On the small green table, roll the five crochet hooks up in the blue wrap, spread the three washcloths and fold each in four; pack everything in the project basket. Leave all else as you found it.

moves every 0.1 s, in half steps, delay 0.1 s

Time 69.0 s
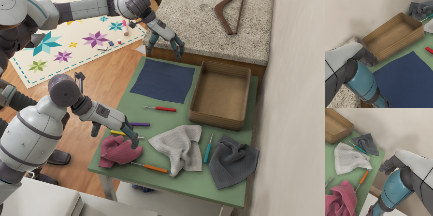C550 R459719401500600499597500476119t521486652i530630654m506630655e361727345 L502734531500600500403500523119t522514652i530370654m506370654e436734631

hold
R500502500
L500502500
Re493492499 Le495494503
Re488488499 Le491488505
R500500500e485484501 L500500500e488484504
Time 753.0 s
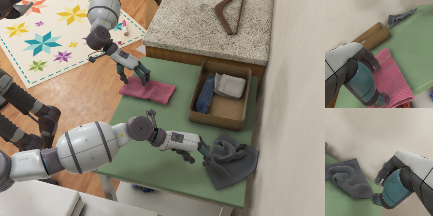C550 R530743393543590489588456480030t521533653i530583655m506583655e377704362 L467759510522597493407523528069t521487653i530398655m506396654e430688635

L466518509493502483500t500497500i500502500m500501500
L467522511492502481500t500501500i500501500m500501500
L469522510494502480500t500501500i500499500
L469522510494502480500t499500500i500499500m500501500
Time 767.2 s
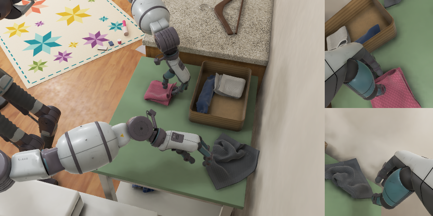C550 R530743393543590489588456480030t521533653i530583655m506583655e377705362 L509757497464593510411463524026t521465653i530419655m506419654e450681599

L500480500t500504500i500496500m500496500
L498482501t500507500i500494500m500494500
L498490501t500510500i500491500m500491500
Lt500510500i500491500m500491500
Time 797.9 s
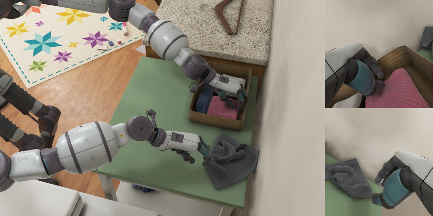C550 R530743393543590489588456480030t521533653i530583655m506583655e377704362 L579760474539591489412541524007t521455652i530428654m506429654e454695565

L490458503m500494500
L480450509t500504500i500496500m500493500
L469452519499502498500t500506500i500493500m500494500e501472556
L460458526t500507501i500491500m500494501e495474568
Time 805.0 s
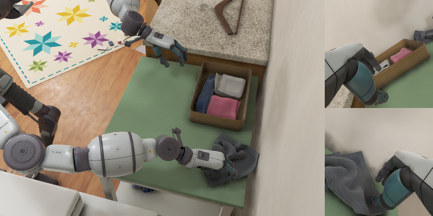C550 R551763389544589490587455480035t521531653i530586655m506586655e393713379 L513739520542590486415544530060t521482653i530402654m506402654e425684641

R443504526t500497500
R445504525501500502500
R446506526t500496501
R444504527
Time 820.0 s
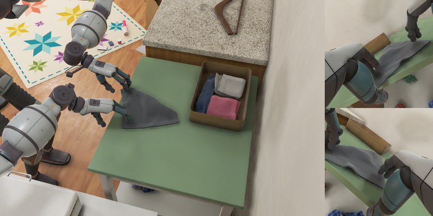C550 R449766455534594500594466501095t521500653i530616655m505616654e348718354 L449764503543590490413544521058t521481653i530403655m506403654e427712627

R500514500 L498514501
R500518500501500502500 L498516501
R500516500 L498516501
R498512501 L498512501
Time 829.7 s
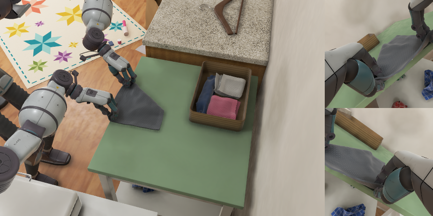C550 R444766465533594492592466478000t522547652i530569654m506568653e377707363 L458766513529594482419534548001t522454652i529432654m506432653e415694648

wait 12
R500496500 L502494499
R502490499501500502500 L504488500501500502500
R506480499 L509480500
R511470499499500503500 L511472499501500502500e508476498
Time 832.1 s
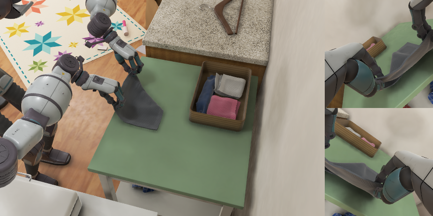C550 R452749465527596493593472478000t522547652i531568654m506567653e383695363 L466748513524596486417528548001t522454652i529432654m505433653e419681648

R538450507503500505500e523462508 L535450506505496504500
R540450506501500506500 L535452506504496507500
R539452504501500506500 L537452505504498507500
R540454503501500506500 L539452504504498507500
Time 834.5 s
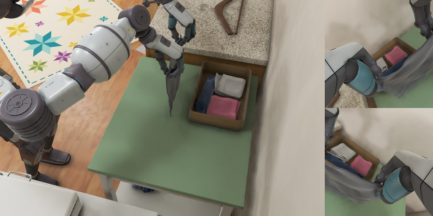C550 R506705467500600500597500477000t522547652i531568654m506567653e408668385 L519705516499600500408499540001t521454652i529432654m505433653e437657626

L500500500
hold
hold
hold
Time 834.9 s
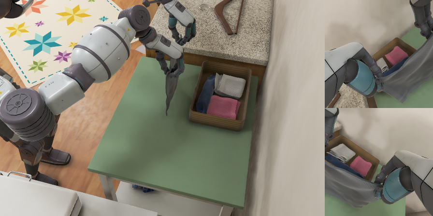C550 R507705467500600500597500477000t522547652i531568654m506567653e408668385 L519705516500600500408500540001t521454652i529432654m505433653e437657626

hold
hold
hold
hold
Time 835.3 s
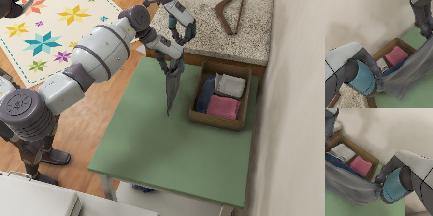C550 R507705466500600500597500477000t522547652i531568654m506567653e408668385 L519705516500600500408500540001t521454652i529432654m505433653e437657626

hold
hold
hold
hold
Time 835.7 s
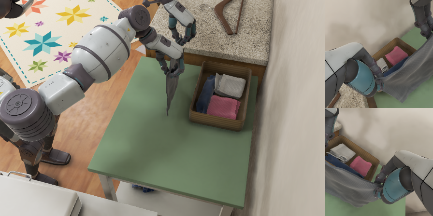C550 R507705466500600500597500477000t522547652i531568654m506567653e408668385 L519705516500600500408500540001t521454652i529432654m505433653e437657626

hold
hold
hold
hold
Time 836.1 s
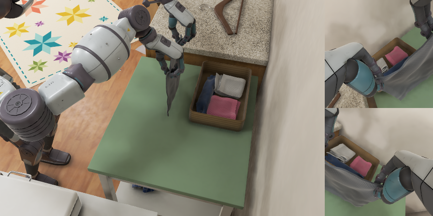C550 R507705466500600500597500477000t522547652i531568654m506567653e408668385 L519705516500600500408500540001t521454652i529432654m505433653e437657626

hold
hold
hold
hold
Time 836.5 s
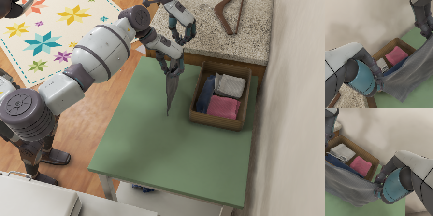C550 R507705466500600500597500477000t522547652i531568654m506567653e408668385 L519705516500600500408500540001t521454652i529432654m505433653e437657626

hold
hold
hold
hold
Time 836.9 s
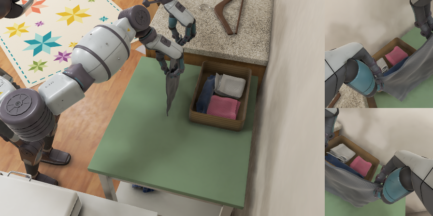C550 R507705466500600500597500477000t522547652i531568654m506567653e408668385 L519705516500600500408500540001t521454652i529432654m505433653e437657626

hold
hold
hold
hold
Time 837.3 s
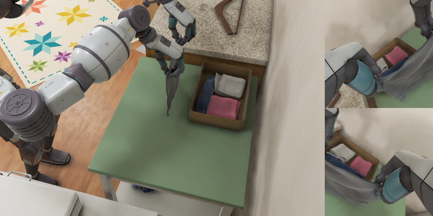C550 R507705466500600500597500477000t522547652i531568654m506567653e408668385 L519705516500600500408500540001t521454652i529432654m505433653e437657626

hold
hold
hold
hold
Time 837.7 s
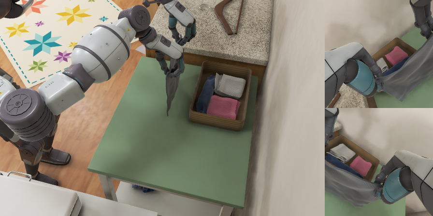C550 R507705466500600500597500477000t522547652i531568654m506567653e408668385 L519705516500600500408500540001t521454652i529432654m505433653e437657626

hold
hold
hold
R504500500 L504500500
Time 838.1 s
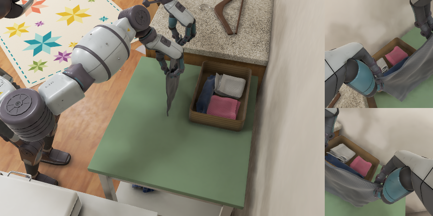C550 R507705466500600500597500477000t522547652i531568654m506567653e408668385 L519705516500600500408500540001t521454652i529432654m505433653e437657626

R508502498 L511502499
R513506495 L517506498500498500500
R517510493 L522510495499498498500
R515514494499502498500 L520514496e505502493
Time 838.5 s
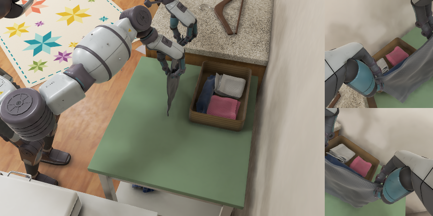C550 R508706466500600500597500477000t522547652i531568654m506567653e409669385 L521705516500600500408500539001t521454652i529432654m505433653e438657625

R512518496e500502500 L517518498498498496500e505502497
R504522500500502496500 L505522502500498496500
R496520502499500494500 L496522502499498494500
R489534501499500494500 L490532503496500493500
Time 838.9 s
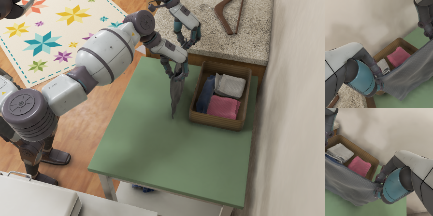C550 R511709465502600499597498475000t522547652i531568654m506567653e409670385 L525709515502600499408502538001t521454652i529432654m505433653e439658624

R488534502498500492500 L488536504496500493500
R484538504498500492500 L484538504496500493500t502484495
R478536505498500492500 L480536506496500493500
R472534506498500492500e487516484 L472536508496500493500e482514526
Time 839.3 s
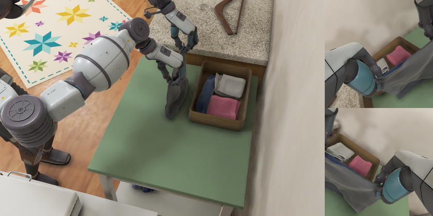C550 R508717466507600498597493476000t522547652i531568654m506567653e407675383 L522716515507600497408508538001t521454652i529432654m505433653e437663627

R465536507499500494500e484516483 L465534507496500493500m501504499
R461536507499500494500e485518485 L460536510498500492500t502484494i500514495
R460536510499500494500 L458536511498500492500
R460540510497500495500 L458540511497500495500t502483494
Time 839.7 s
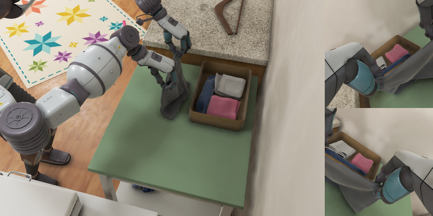C550 R502724467513599497596487476000t522547652i531568654m506567653e404678380 L516723517513599495408514538000t521453652i529432654m506433653e433666633

R460538510497500495500 L460538510497500495500
R460536510499500494500 L463538511497500495500m500504498
R460538510499500494500e487522489 L462538509497500495500
R461540507498500492500e488520490 L460538510496500493500
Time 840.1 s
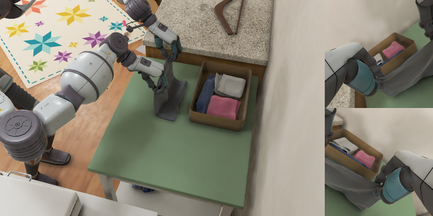C550 R494731469517598496595483476000t522547652i531568654m506567653e401684378 L508730519517598493409518537000t522454652i529432654m506433653e428671639

R461540507498500492500e487526493 L460540510496500493500
R459540508497500495500e488528495 L460540510496500493500
R460538510497500495500t501517494e491524496 L460540510499500494500
R458540511499500494500e491524496 L458542511499502494500
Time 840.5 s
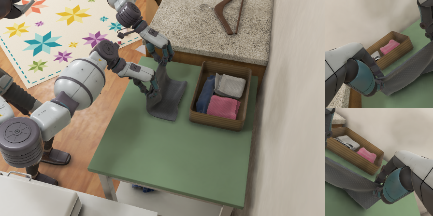C550 R485740471523597494594476476000t522547652i531568654m506567653e399689376 L499739521523597490410525536000t522454652i529432654m506433653e423676644

R457540509498500492500 L458538511496500493500
R457538509498500492500 L458538511496500493500
R458540511497500495500 L458538511497500495500
R457538509497500495500 L458540511497500495500e479516516
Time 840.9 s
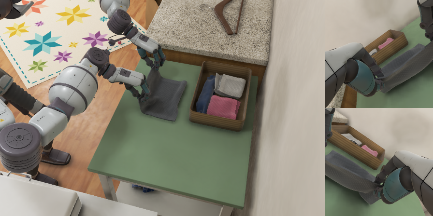C550 R476748473529596493593470476000t522548652i531569654m506567653e396695375 L490748523528595489412530536000t522453652i529432654m506433653e418682648

R457538509499500494500 L458538511496500493500
R457534509498500492500e492524502 L457534509498500492500
R457532509497500495500e495524503 L456532512499500494500
R460526510497500495500e496524505 L458528511497500495500
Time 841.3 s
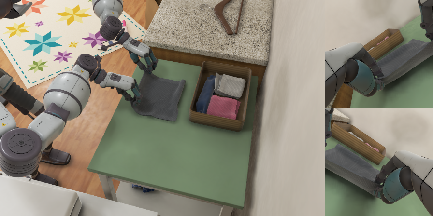C550 R468755475533594492591466477000t522548652i531569654m506567653e394702375 L483755525532594487413535535000t522453652i529432655m506433653e414686651

R460526510497500495500e495524503 L461526512497500495500
R466520509499500494500e496520505 L466520509498500496500
R472516506 L472516508498500496500
R480512504499500498500 L480510504
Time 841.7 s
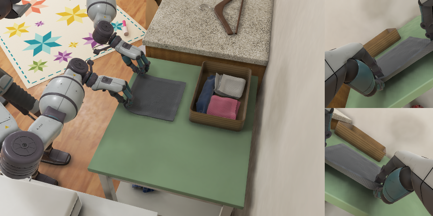C550 R459761477538592491589461478000t522548652i531569654m506567653e393706376 L473760527536592485415539535000t522453652i529432655m506433653e409689654

R488506502 L488508502499500498500
hold
hold
R500502500
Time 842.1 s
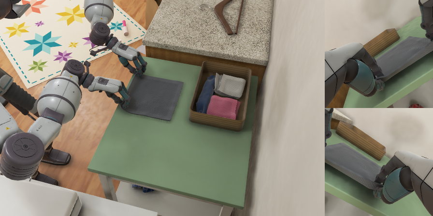C550 R456762478539592490589460478000t522548652i531569654m506567653e392708377 L471762528538591484415541534000t522453652i529432655m506433653e408691655

hold
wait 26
R500500500499500498500
R500498500t501514495i498489496m500497499 Lt502485495i500512496m500503499
R498498501499502498500t500507498i499495498m500501500 L498498501t501493498i500505498m500499500
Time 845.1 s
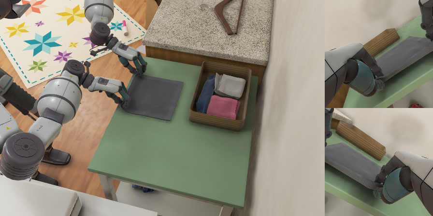C550 R456763478539592490589460478000t522548652i531569654m506568653e392709377 L471762528538591484415541534000t522453652i529432655m506433653e408691655

R496498502t500496500i499504500m500507501 L496498502t500503500i500495499m500493501
R495500503t500496501i500503500m500504501 L496500502t500502501i500496500m500495501
R494500501t500492501i500507500m500506501 L494502501t499507501i500493500m500493501
R494502501t500495501i500503500m500502500 L492502502t500505501i500496500m500497500
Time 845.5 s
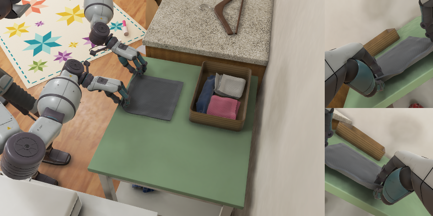C550 R456762478539591489588459477007t522545653i530572654m506573654e393709377 L470762528538591484415541534007t522455653i530428654m506428654e407690655

R494502501t500494500i500505500m500505500 L492500502t500506500i500495500m500495500
R492500502499500498500t500499500i500501500m500501500 L493500504502500499500t500501500i500499500m500499500
R490500503t500496500i500504500m500504500 L491500505t500504500i500496500m500496500
R488502502501500497500t500498500i500502500m500502500e500498500 L489500506499500498500t500502500i500498500m500498500
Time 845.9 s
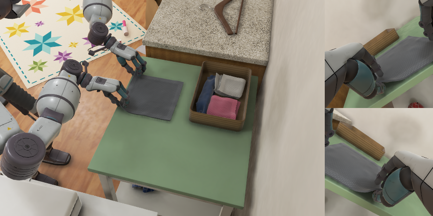C550 R454762479540591489588459477017t521539653i530576654m506577654e393710378 L469762528538591485416541535017t521461653i530423654m506423654e407691656

R489500501t500495500i500505500m500505500e500498500 L488500504t500505500i500495500m500495500
R490498503499500498500t500499500i500502500m500502500 L490500503499500498500t500502500i500498500m500498500
R490502503t500496500i500504500m500504500 L490502503t500504500i500496500m500496500
R492502502499498498500t500498500i500502500m500502500 L493500504t500502500i500498500m500499500
